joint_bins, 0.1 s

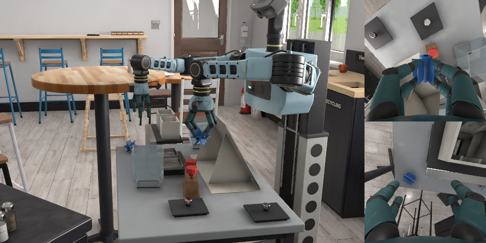R joints 76 56 -69 89 81 -99 -59, 518 -316 209, 0 0 -100, 0 100 0, 99, tips 19 -58 131, 19 58 131, -19 57 131, -19 -57 131. L joints 109 48 -105 115 -79 85 27, 422 160 237, 0 1 -100, 79 -61 -1, 12, tips 19 16 128, 19 -12 128, -19 -14 128, -19 14 128. Torso joints 672. Base. Camera 925 1404 633, -32 -91 -26, -94 33 1

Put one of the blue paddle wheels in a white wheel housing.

128 128 128 128 128 128 128 227 128 128 128 128 128 128 128 128 128 128 128 128 127 109 133 116 130 130 114 0 128 128 128 128 128 128 128 128 128 128 128 128 128 128 128 128
